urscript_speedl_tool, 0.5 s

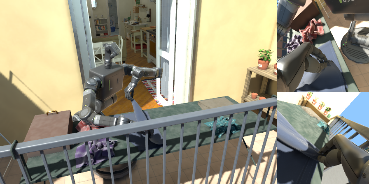R 35 776 1026, 35 93 14, 85 -38 36, 1, tips 16 35 124, 21 51 126, 3 49 126, -12 47 122, -28 49 109. L -90 712 1437, 17 98 7, 91 -18 38, 1, tips 14 -40 124, 22 -54 126, 5 -57 125, -13 -50 122, -27 -51 110. Base. Camera 1623, -2 42 91, 100 4 0

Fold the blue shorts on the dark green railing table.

speedl(in_tool([0.003, -0.040, 0.022, -0.28, -0.05, 0.09]), a=5) # right
rq_move(255) # right
set_thumb([0.000, 0.000, 0.000]) # right
set_index([0.000, 0.000, 0.000]) # right
set_middle([0.000, 0.000, 0.000]) # right
set_ring([0.000, 0.000, 0.000]) # right
set_little([0.000, 0.000, 0.000]) # right
speedl(in_tool([0.012, -0.112, 0.044, -0.15, -0.03, 0.09]), a=5) # left
rq_move(255) # left
set_thumb([0.000, 0.000, 0.000]) # left
set_index([0.000, 0.000, 0.000]) # left
set_middle([0.000, 0.000, 0.000]) # left
set_ring([0.000, 0.000, 0.000]) # left
set_little([0.000, 0.000, 0.000]) # left
set_base([0.000, 0.000, 0.000])
